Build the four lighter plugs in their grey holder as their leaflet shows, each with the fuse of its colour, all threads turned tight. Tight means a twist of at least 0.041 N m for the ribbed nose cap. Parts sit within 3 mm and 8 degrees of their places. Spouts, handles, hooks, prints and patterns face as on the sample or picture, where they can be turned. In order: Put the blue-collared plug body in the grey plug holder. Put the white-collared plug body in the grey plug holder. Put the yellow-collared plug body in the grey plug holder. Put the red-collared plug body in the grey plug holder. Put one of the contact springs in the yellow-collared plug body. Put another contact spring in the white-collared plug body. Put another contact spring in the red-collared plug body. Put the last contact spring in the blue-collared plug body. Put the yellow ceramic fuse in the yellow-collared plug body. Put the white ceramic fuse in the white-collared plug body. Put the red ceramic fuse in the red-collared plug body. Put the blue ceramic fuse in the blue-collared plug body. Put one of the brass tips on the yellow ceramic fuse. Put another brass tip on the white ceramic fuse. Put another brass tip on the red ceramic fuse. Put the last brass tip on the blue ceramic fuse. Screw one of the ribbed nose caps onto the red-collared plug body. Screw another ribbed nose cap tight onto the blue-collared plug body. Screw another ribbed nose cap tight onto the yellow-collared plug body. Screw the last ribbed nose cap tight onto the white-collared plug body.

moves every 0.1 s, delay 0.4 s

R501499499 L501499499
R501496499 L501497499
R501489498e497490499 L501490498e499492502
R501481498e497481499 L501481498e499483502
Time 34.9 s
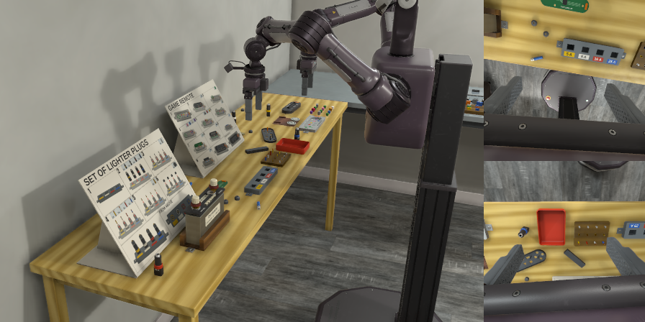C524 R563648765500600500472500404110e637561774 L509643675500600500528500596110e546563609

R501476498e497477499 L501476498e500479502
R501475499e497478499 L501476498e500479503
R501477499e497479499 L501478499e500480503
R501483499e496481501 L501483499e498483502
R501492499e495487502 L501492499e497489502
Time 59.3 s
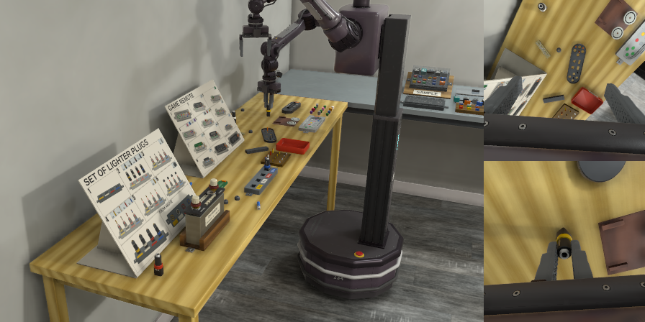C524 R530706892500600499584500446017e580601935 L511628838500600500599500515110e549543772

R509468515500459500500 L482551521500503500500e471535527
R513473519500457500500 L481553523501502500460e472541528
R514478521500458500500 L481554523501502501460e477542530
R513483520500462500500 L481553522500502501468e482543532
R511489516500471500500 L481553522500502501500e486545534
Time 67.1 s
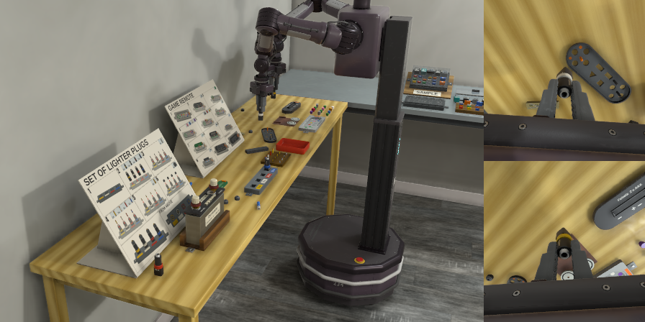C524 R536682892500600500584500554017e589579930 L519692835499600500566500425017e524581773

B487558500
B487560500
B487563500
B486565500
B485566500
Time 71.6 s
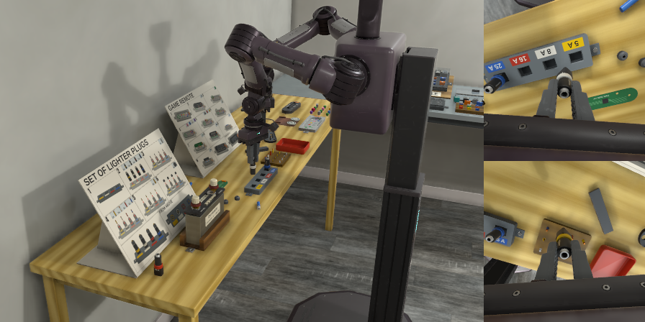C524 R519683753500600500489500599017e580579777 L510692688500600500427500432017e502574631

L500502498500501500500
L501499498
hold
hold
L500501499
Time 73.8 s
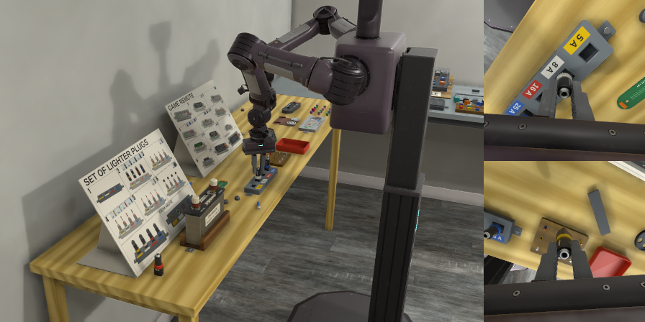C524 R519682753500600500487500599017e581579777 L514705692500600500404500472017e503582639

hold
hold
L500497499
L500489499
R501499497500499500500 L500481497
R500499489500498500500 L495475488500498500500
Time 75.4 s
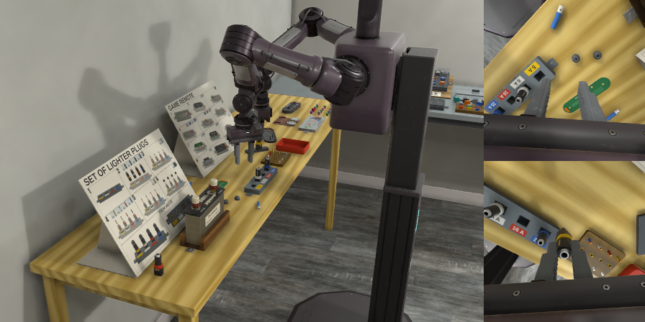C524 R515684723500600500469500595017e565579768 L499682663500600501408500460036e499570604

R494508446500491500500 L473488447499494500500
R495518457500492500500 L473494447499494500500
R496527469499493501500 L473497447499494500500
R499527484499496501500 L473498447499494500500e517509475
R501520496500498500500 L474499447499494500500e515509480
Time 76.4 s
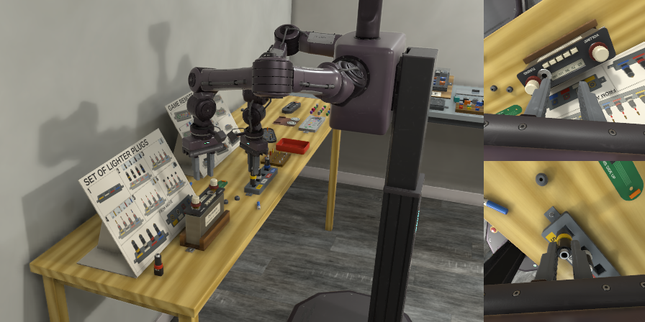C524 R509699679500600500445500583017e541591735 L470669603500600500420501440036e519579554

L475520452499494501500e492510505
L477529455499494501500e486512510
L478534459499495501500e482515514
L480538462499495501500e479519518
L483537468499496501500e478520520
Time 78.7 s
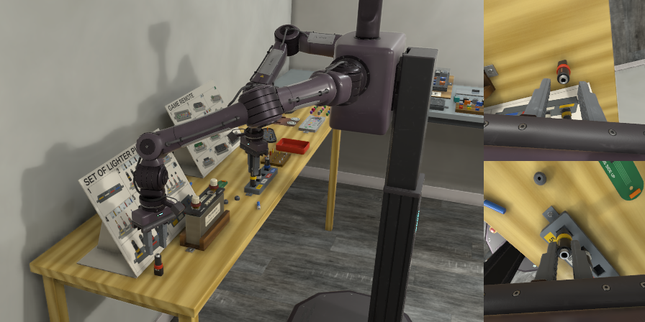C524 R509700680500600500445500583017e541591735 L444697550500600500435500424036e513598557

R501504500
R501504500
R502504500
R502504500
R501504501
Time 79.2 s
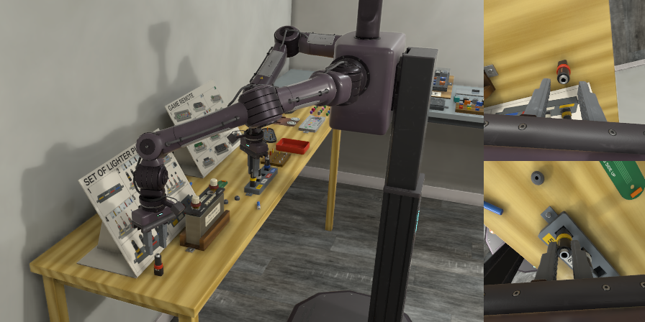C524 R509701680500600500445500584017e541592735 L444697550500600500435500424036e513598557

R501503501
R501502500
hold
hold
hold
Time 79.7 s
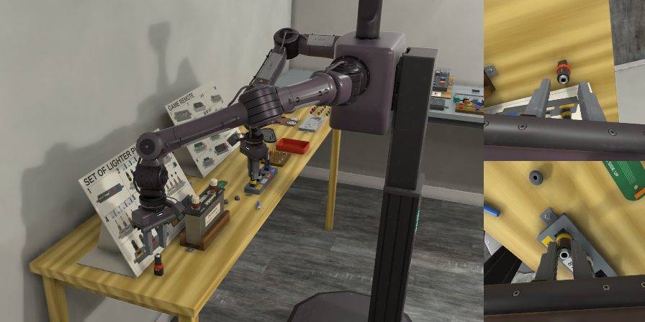C524 R509704680500600500445500584017e540594735 L444697550500600500435500424036e513598557

L503504500
L504510500
L504514500
L502514501500499500500
L502512501
R502500501 L502508501
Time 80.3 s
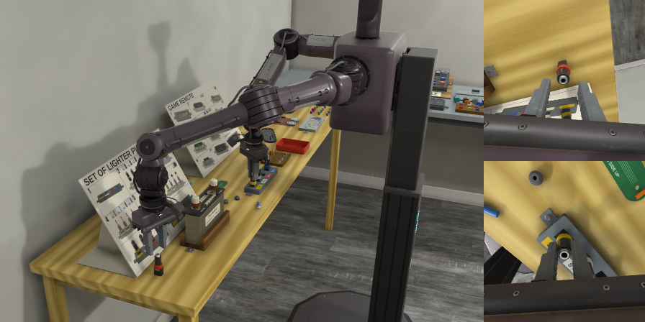C524 R509705680500600500445500584017e540594735 L444698550500600500435500424036e513598557

hold
hold
L502498501500500500478
hold
hold
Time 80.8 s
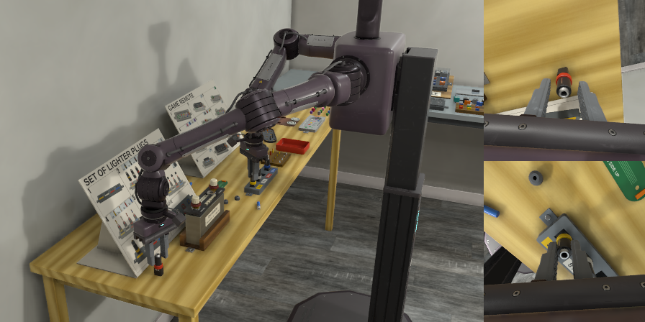C524 R509705680500600500445500584017e540594735 L444706550500600500436500423036e511602559

hold
hold
hold
hold
hold
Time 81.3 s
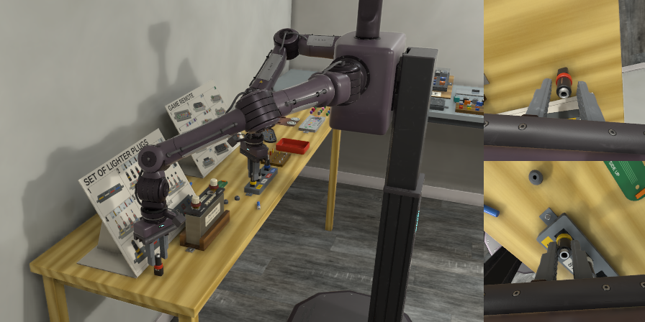C524 R510705680500600500445500584017e540594735 L444706550500600500436500423026e511602560

L502499501499500500495
R501500500500500500515
hold
hold
hold
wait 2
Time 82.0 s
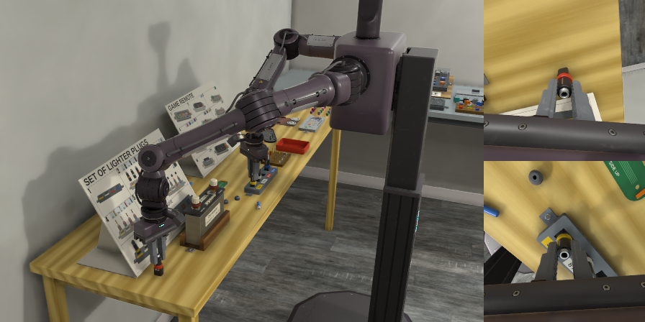C524 R509705680500600500445500584017e540594735 L444706550500600499436500423018e511602560

R501497501 L502497500
R501489501 L502488500
R502481501500502501500 L502477503500499501500
R504480507500513501500 L502464512500495501500
R507483515500527500500e507494516 L501456524500491500500
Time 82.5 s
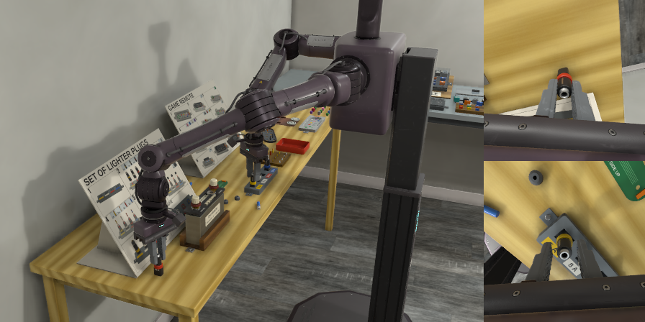C524 R509705680500600500445500584032e540595734 L444706550500600499436500423018e511602560

R511488523499538500500 L499459539500489499500
R513494530500545500500 L498467550500487499500
R513498533500548499500 L497472555500487500500
R514499532500549500500 L497473555500487500500e487486518
R515498532500549500500 L498473555500487500500e484481524
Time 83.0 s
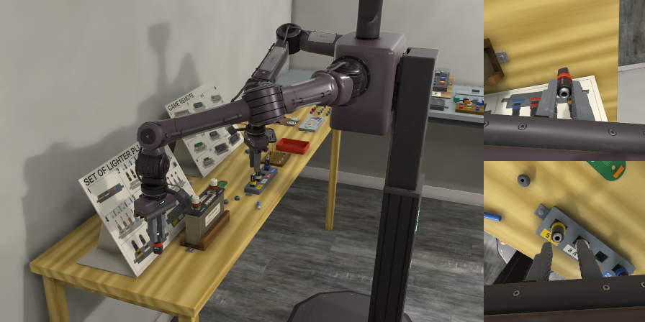C524 R511696684500600500472500596032e543591740 L444689557499600500444499417018e515596555

R515498533500548500500 L499473555500487500500e484481527
R515499533500549500500 L499474555500487500500e484483530
R515499533500549500500 L500475555501487500500e485482532
R514499533500549500500 L509482555501486500500e489482528
R514499532500548500500 L520491554500486500500e493489520
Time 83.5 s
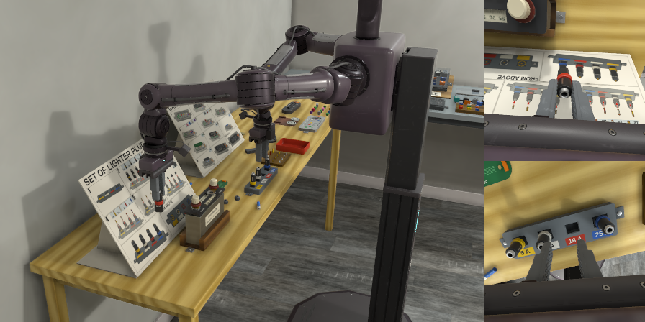C524 R518695702500600500560500580032e553595758 L441674587500600499466499406018e510589562

R515499532500548500500 L531501551500486500500e495496513
R515499532500549500500 L538508546500486500500e497496510
R515499533500549499500 L541511544500486500500e496500510
R514499533500549499500 L541511544501485500500e493505514
R513499533500549500500 L541512545501485500500e491506520
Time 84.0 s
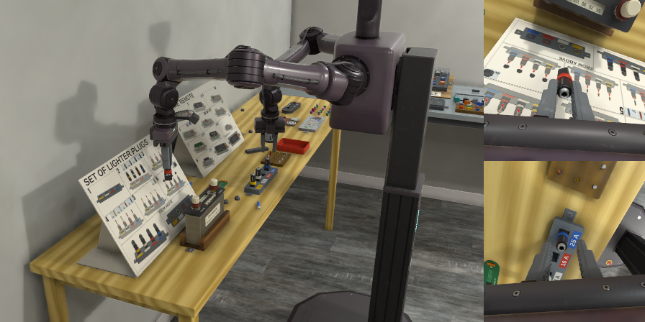C524 R525694721499600500600501499032e568598772 L445665618500600499491499400018e504579575

R514499533500549500500 L541512545500486500500e491504524
R514499533500549500500 L541512544500486500500e491500531
R514498532500548500500 L540511544500486500500e491501534
R514498531500546500500 L540511543501486500500e492505536
R513499528500543500500 L541512543501486500500e493509538
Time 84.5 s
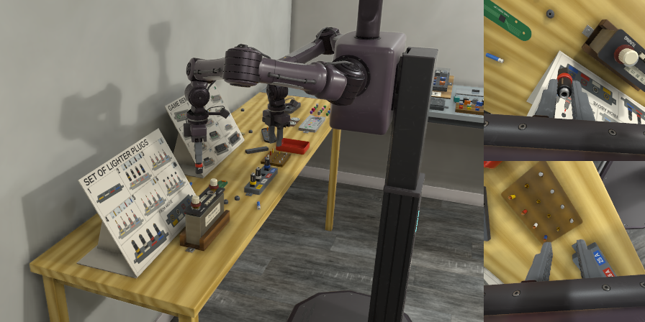C524 R532694740500600500557500418032e585600781 L467672644500600500518500402018e501580581

R509499520500532500500 L540512543500486500500e495510543
R506499513500521500500 L540512543500486500500
R503499506501511500500 L539512543501486500500
L540512542501486500500e505506548
L540512542500487500500e510503552
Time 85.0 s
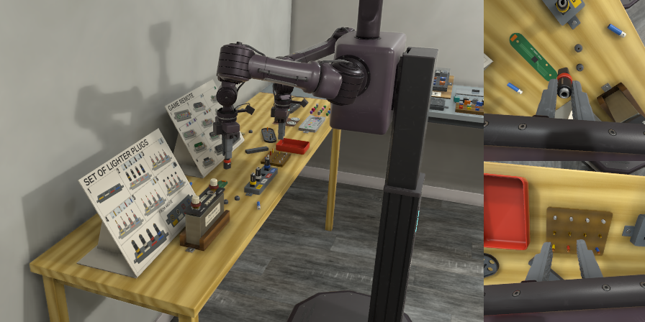C524 R539694757500600499474499403032e602601785 L489679669500600499544500410018e497581599

L538514541500487500500e512513549
L533523535501487500500e513522542
L525530526501489500500
L514529513501494500500
L504522503501497500500
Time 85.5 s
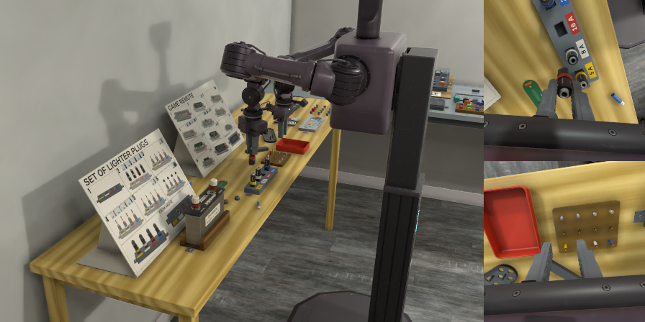C524 R540694759499600500461500408032e604601786 L510686694500600499565499424018e498586626

L500511499
hold
hold
L501499499
hold
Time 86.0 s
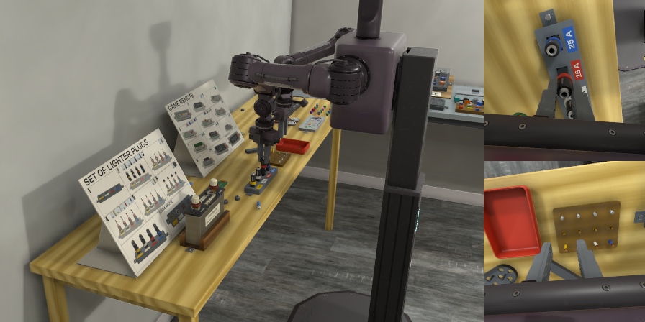C524 R540694759500600500461500408032e604601786 L519700704500600500576500434018e503597640

hold
R500499498
R500499497
hold
hold
hold
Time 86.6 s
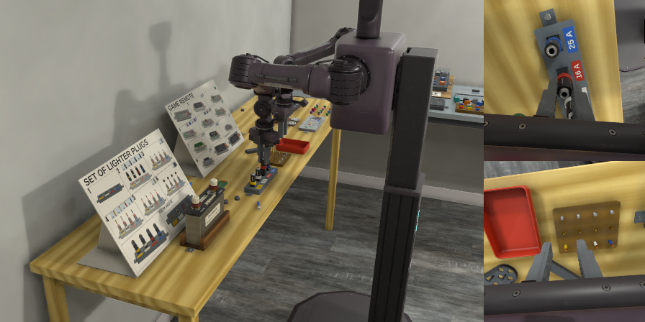C524 R540694760499600500461500408032e604601786 L519700705500600500575500434018e503598640

L500500498
L499502498
L499504498
L500505499
L501505499
L501505499
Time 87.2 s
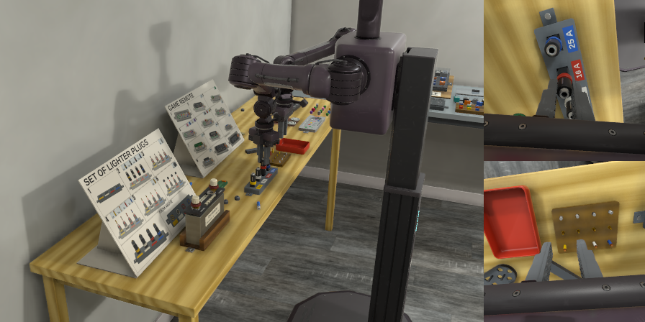C524 R540694759499600500461500408032e604601786 L519700704500600500575500434018e503598640

L501505499
L501504499
L501503499
hold
hold
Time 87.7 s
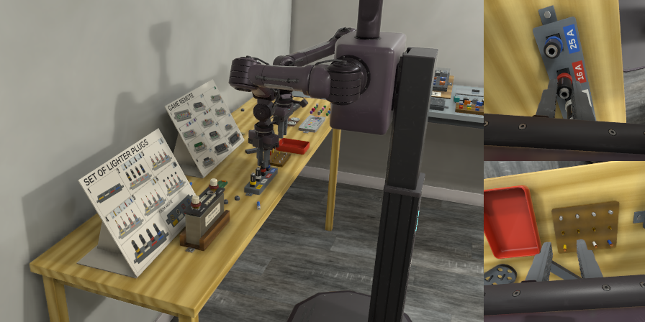C524 R540694759499600500461500408032e604601786 L519704704500600500575500434018e503600641

L501500499500500500514
hold
hold
hold
R500499498500499500500 L500498498
R500499496500492499500 L500491498
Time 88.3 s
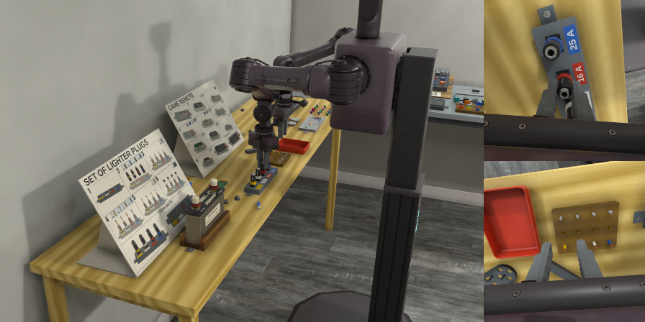C524 R540694759499600500461500408032e604601786 L519705704500600499575500434018e503601641

R500500494500483499500 L500482497501499500500
R500502492500472500500 L497476490501492500500
R499503488500461500500e493498500 L492473479500483500500
R499502486500455500500e489497499 L486474465500475500500e487487466
R498502486500452500500e488498499 L481477452500468500500e486479455
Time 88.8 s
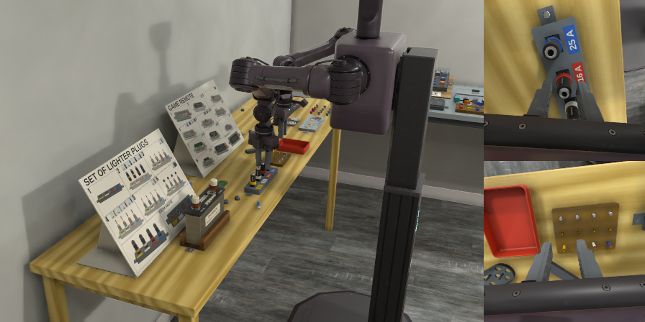C524 R540694759500600500466500406032e603601786 L519703704500600499575500434032e503600641

R498503486500451500500e490499498 L480479447500466500500e489479448
R499503487500451501500e490499498 L480480447500466500500e493482446
R499503487500452501500e489499498 L480480447499465500500e498482447
R499503487500452500500e488499498 L480480447499465500500e503484446
R499503487500451500500e487499497 L479480447500465500500e508488443
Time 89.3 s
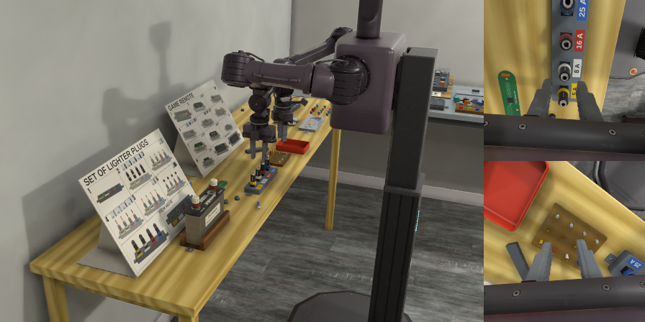C524 R539696753501600500538500408032e599600785 L513690690500600500594500466032e497591624

R499503487500451500500e487498497 L479480447500466500500e513486445
R498504487500452500500e487498497 L480480447500466499500e518488447
R499504487500451500500e487499497 L480481447500465500500
R499504488500451500500e487499496 L481483449499467500500e522501454
R499505488500452501485e487498496 L482484453499470500500e523497461
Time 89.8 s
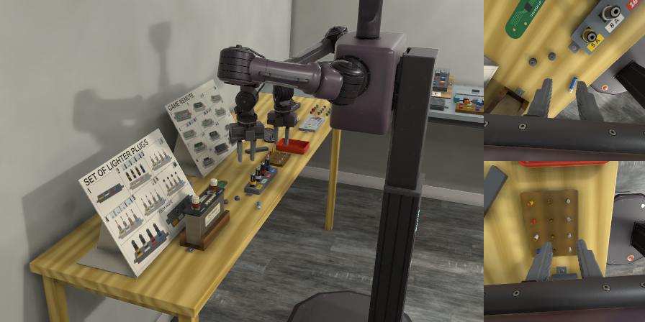C524 R538698746500600500597500477032e594599784 L502679660499600500594501533032e498582592

R499507490500454501500e488498496 L486489464499477500500e517499475
R500508492500457500500e488499496 L491493476499484500500e511502484
R500509495500469500500 L496497488500492500500
R500511498500483500500
R501507500500493500500 L501499500499500500500
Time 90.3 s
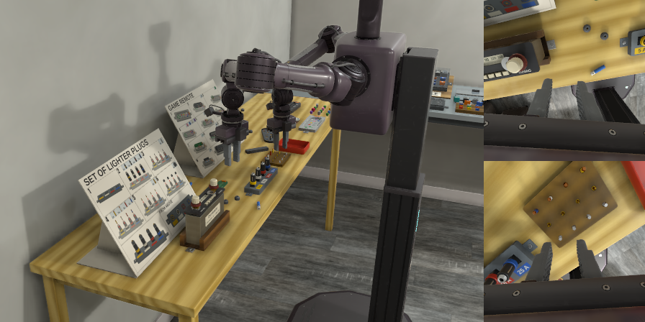C524 R537700739500600500576500565032e587598782 L491669632500600500556500583032e511579564

R502502500
hold
hold
hold
hold
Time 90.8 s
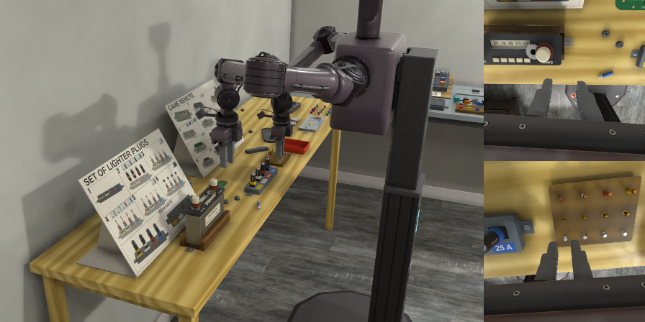C524 R536705737500600500536499593017e583599780 L488667625500600500543500590032e514580559

hold
R501500501
hold
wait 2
R501508500
R501517501
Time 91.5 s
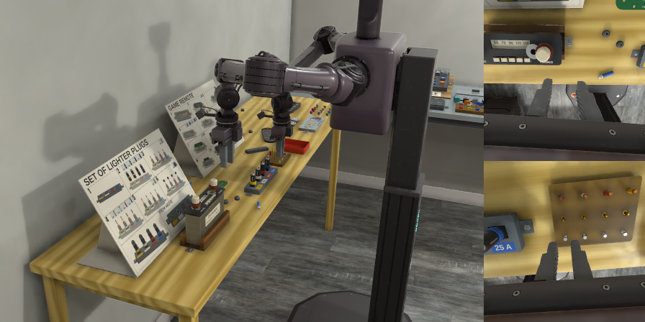C524 R537706737500600500536500593017e583599780 L488667625500600500543500590032e514580559

R502517501
R501513500499499501500
R501507500
hold
hold
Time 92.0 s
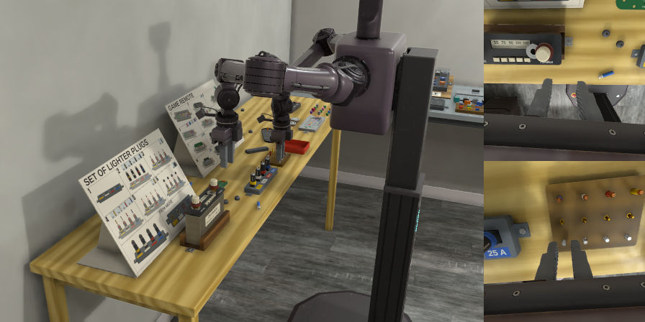C524 R537711737501600500536500593017e582601780 L488667625500600500543500590032e514580559

hold
R501499500500500500489
hold
hold
hold
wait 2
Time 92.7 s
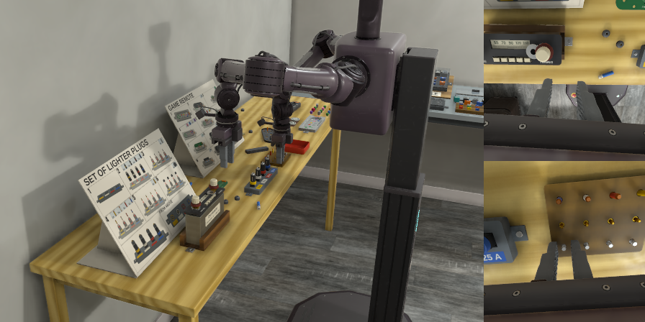C524 R537713737500600499536501593017e582603780 L488667625500600500543500590032e514580559

R501498500
R501489499501500500497
R499479497
R493469486
R487465472500501500508e478486491
R480472459e462489482
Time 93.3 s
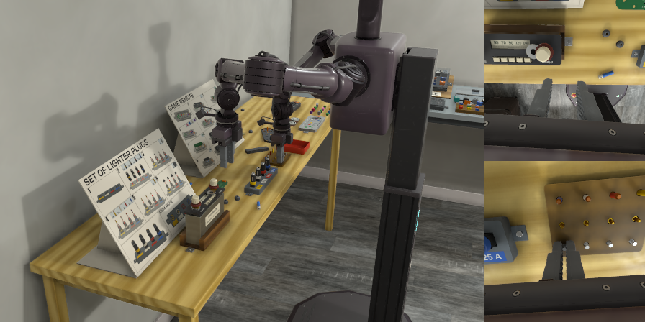C524 R537713737500600499536501593005e582603780 L488667625500600500543500590032e514580559

R476482451e454496473 L500500499
R474489447e453500467
R474492445
R475493446
R476493447
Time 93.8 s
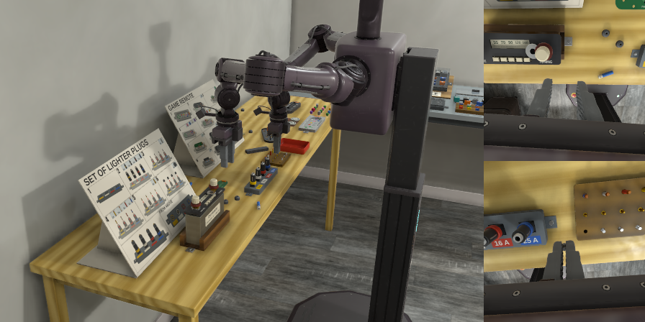C524 R531698726500600500536500593004e574597776 L488667625500600500543500590032e514580559

R476495449e466495454
R478498454e472491453
R484503468e482498466
R493508483e491504481
R498506495e496505493
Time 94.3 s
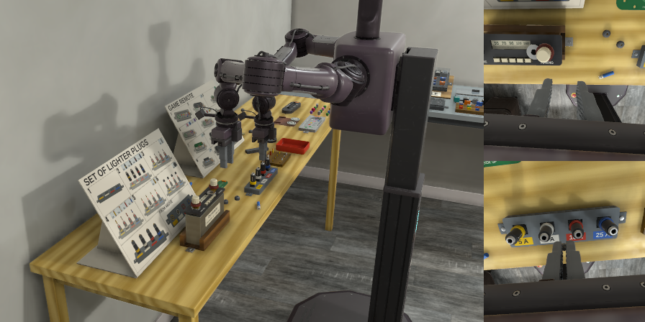C524 R517693695500600500536500593005e551598755 L488667625500600500543500590032e514580559

R501503500e499505498
Re498500499
hold
hold
hold
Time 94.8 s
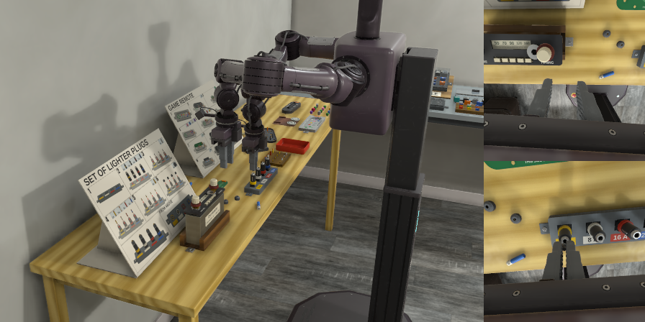C524 R509696680500600500536500593005e542597739 L488668625500600500543500590032e514580559

R502501501500499500500
R502504501
R501505501
R501505500
R501505500
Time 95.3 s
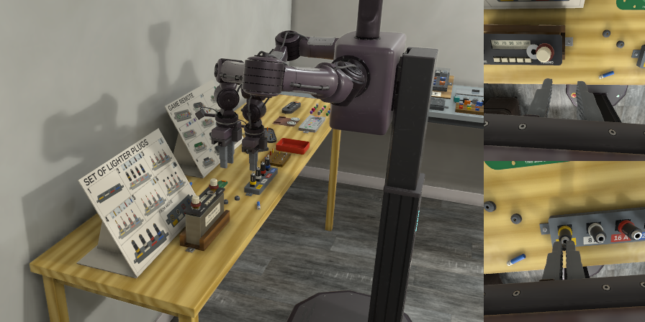C524 R509696680500600500536500593005e542597739 L488667625500600500543500590032e514580559

R502504500
R502502501
hold
hold
hold
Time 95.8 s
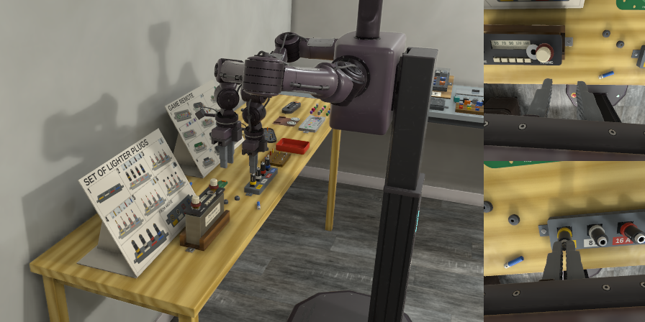C524 R509699680500600500536500593005e542598738 L488667625500600500543500590032e514580559

hold
R501499500500500500512
hold
hold
hold
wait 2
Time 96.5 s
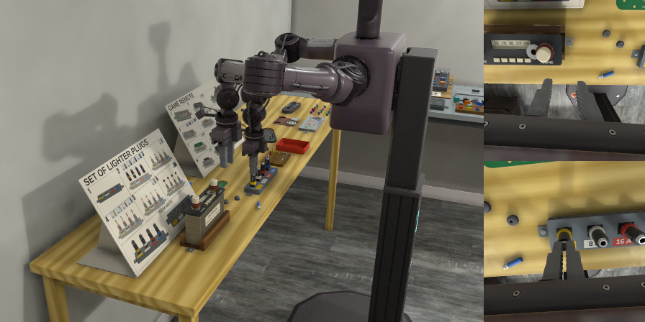C524 R509699680500600500536500593005e542599738 L488667625500600500543500590032e514580559

R502498501
R504493506
R507488513
R515490528
R522496544
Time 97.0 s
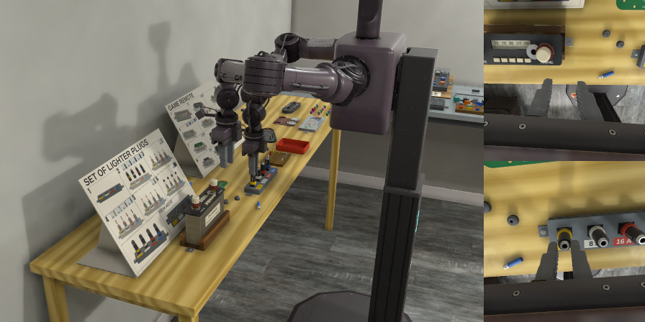C524 R509699680500600500536500593017e542599738 L488667625500600500543500590032e514580559

R526501552
R527503554
R527503554
R527503553e539495535
R527505553e543494533
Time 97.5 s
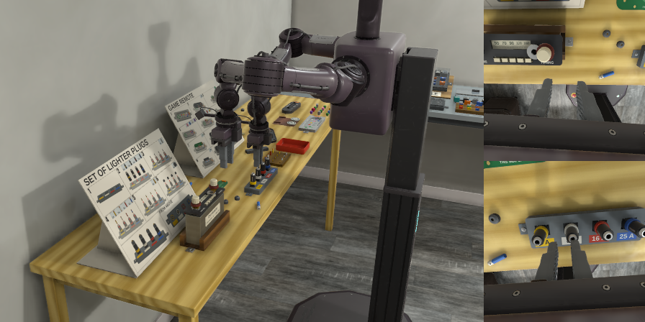C524 R515696692500600500536500593017e548596751 L488667625500600500543500590032e514580559

R527508553e545498529
R526513552e542501523
R524517548e539507518
R517523534e527515512
R510528519e512520504
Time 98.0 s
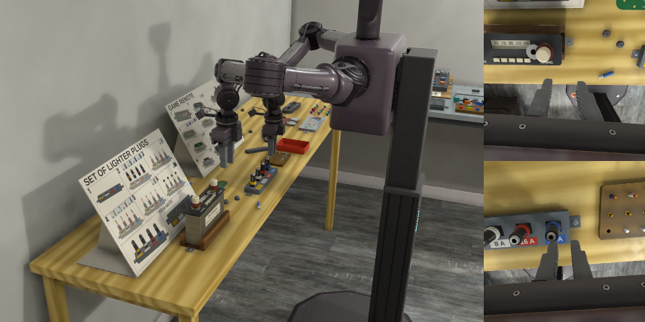C524 R529698722500600500536500593017e570593773 L488667625500600500543500590032e514580559

R504523507
R501514501
R500505499
hold
hold
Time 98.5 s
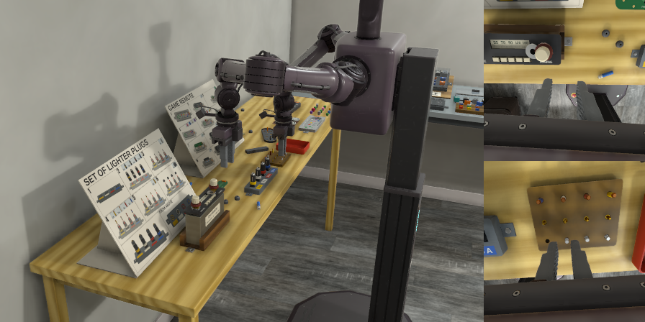C524 R539709744500600500536500593017e587599782 L488667625500600500543500590032e514580559

R501500500
R501500500500500500490
hold
hold
hold
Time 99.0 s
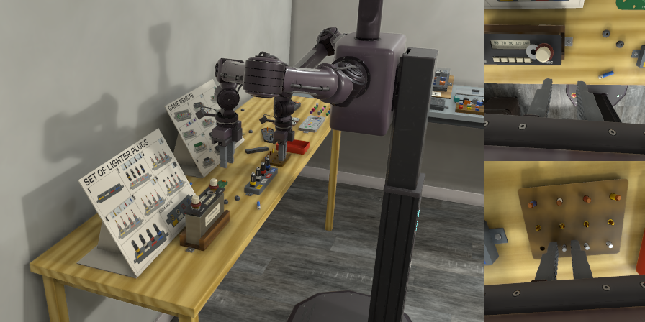C524 R539713744500600500536500593017e587601782 L488667625500600500543500590032e514580559

hold
R501499500500500500497
hold
hold
R501498500500500500508
R501490499
